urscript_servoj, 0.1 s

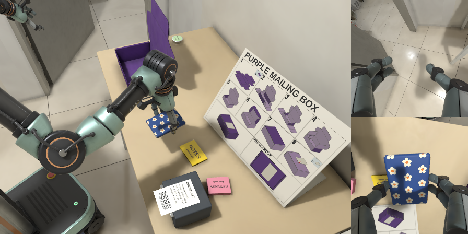R joints 12 47 94 48 -101 -71, 472 -473 918, 6 2 -100, 28 96 3, 74, tips 0 -48 146, 12 44 146, -12 44 146. L joints -13 31 126 4 -75 94, 484 383 927, 63 27 -73, -9 -91 -41, 66, tips 0 42 145, 12 -41 147, -12 -41 146. Torso joints 752. Base. Camera 66 -905 1623, 47 45 -76, 69 -73 -1
servoj([0.2106, 0.8132, 1.6419, 0.8387, -1.7669, -1.2314]) # right
rq_move(105) # right
set_thumb([0.000, -0.048, 0.146]) # right
set_index([0.012, 0.044, 0.146]) # right
set_middle([-0.012, 0.044, 0.146]) # right
servoj([-0.2257, 0.5480, 2.1919, 0.0742, -1.3015, 1.6474]) # left
rq_move(121) # left
set_thumb([0.000, 0.042, 0.145]) # left
set_index([0.012, -0.041, 0.147]) # left
set_middle([-0.012, -0.041, 0.146]) # left
set_torso([0.752])
set_base([0.000, 0.000, 0.0000])

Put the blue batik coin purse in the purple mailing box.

servoj([0.3278, 0.6261, 1.6138, 0.6554, -1.8761, -0.8957]) # right
rq_move(134) # right
set_thumb([0.000, -0.028, 0.144]) # right
set_index([0.012, 0.028, 0.145]) # right
set_middle([-0.012, 0.028, 0.145]) # right
servoj([-0.2267, 0.5498, 2.1918, 0.0756, -1.3001, 1.6488]) # left
set_index([0.012, -0.042, 0.146]) # left
set_base([0.000, 0.000, 0.0002])
